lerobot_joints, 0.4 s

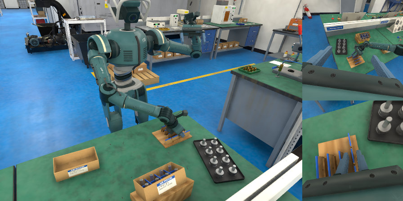R joints 64 18 -81 58 -81 53 -55, 575 -11 42, 8 58 -81, 99 -13 1, 22. L joints 62 57 -7 132 -91 88 22, 398 200 487, 68 -55 -48, -64 -76 -4, 110. Torso joints 483. Base. Camera 1081 -675 726, -66 56 -51, 63 78 4
{"right_j1.pos": 64.5, "right_j2.pos": 18.2, "right_j3.pos": -81.3, "right_j4.pos": 58.0, "right_j5.pos": -81.5, "right_j6.pos": 52.8, "right_j7.pos": -54.9, "right_grip.pos": 20, "left_j1.pos": 61.5, "left_j2.pos": 56.5, "left_j3.pos": -7.3, "left_j4.pos": 131.9, "left_j5.pos": -91.2, "left_j6.pos": 88.4, "left_j7.pos": 21.8, "left_grip.pos": 100, "t1.pos": 483.0, "forward.pos": 0.0, "left.pos": 0.0, "turn_left.pos": 0.0}

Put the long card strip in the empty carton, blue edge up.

{"right_j1.pos": 64.4, "right_j2.pos": 18.1, "right_j3.pos": -81.3, "right_j4.pos": 57.7, "right_j5.pos": -81.4, "right_j6.pos": 52.7, "right_j7.pos": -55.2, "right_grip.pos": 0, "left_j1.pos": 61.5, "left_j2.pos": 56.5, "left_j3.pos": -7.2, "left_j4.pos": 131.9, "left_j5.pos": -91.2, "left_j6.pos": 88.4, "left_j7.pos": 21.8, "left_grip.pos": 100, "t1.pos": 483.0, "forward.pos": 0.0, "left.pos": 0.0, "turn_left.pos": 0.0}
